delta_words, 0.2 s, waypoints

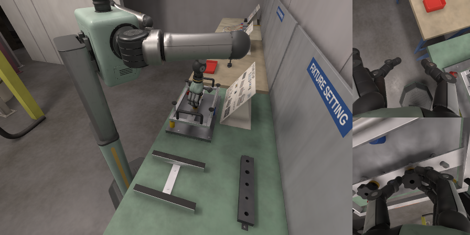R 109 631 864, -3 100 -2, -54 -3 -84, 39, tips 0 -28 144, 23 16 144, 0 29 147, -23 21 146. L -89 529 1338, 39 81 44, 76 -2 -65, 44, tips 0 31 145, 23 -102 129, 0 -30 147, -23 -100 132. Base. Camera 772, -1 66 75, 100 2 0

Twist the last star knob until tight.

R left 1 down 1 away 2 cw 29 close 14t500525491i500497499m500481495r500489496 L right 0 tipaway 0t500500500i500500500m500500500r500496496 B500500500
